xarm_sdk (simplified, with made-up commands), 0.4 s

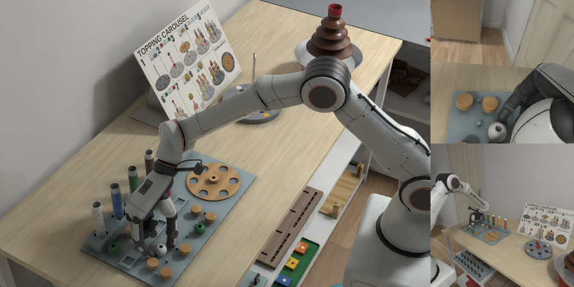R 644 267 30, -31 19 -93, 55 84 -1, 20, tips 22 37 176, 22 96 178, 9 61 106, -14 57 94, -30 56 85. Base. Camera 114 1178 1290, 29 -70 -66, -92 -39 0
arm.set_servo_cartesian([644.3, 266.7, 29.9, -179.6, -21.4, 146.7])
arm.set_gripper_position(127)
arm.move_thumb(21.5, 37.2, 176.4)
arm.move_index(21.8, 96.3, 177.7)
arm.move_middle(9.2, 61.3, 105.8)
arm.move_ring(-13.7, 56.9, 93.7)
arm.move_little(-30.4, 55.6, 85.0)
base.move(0.0, 0.0, 0.0)

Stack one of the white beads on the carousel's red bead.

arm.set_servo_cartesian([644.4, 266.7, 29.9, -179.6, -21.3, 146.7])
arm.set_gripper_position(63)
arm.move_thumb(21.6, 44.3, 176.4)
arm.move_index(21.8, 88.3, 177.7)
arm.move_middle(9.2, 61.4, 105.9)
arm.move_ring(-13.8, 56.9, 93.8)
arm.move_little(-30.2, 55.6, 85.1)
base.move(-0.1, -0.2, 0.0)
